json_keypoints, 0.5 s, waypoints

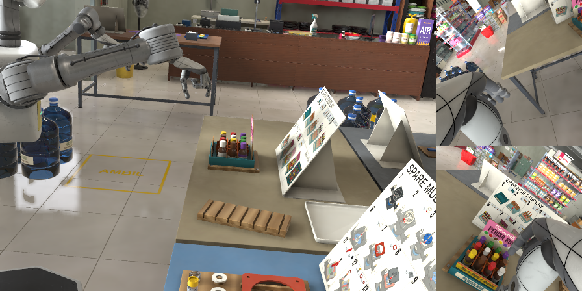R 673 0 247, 15 -4 -99, 91 -39 15, 36, tips 13 15 134, 16 87 136, 7 47 80, -11 43 71. L 453 500 246, 0 0 -100, -100 0 0, 104, tips 9 10 133, 25 -112 135, 7 -113 135, -11 -113 131. Base. Camera 98 -1679 655, 35 88 -32, 93 -35 7
{"right": {"points": [655.3, 4.7, 365.7, 647.9, 10.8, 242.9, 698.6, -11.0, 251.4], "thumb": [12.7, 14.7, 134.2], "index": [16.2, 86.8, 135.7], "middle": [6.8, 46.9, 80.1], "ring": [-10.9, 43.3, 71.3]}, "left": {"points": [453.0, 500.5, 366.4, 390.9, 500.3, 246.6, 514.6, 500.3, 246.3], "thumb": [8.8, 9.9, 133.1], "index": [24.9, -112.5, 134.8], "middle": [6.5, -112.6, 135.3], "ring": [-11.3, -113.2, 131.3]}, "base": [0.0, 0.0, 0.000]}

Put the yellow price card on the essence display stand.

{"right": {"points": [645.7, 9.6, 381.1, 636.2, 15.7, 258.1, 689.2, -7.1, 266.7], "thumb": [13.0, 12.5, 134.3], "index": [16.3, 88.5, 135.6], "middle": [6.8, 46.8, 79.9], "ring": [-10.9, 43.3, 71.4]}, "left": {"points": [453.3, 500.2, 366.3, 391.3, 500.1, 246.4, 515.0, 500.1, 246.3]}, "base": [-0.1, 0.2, 0.000]}
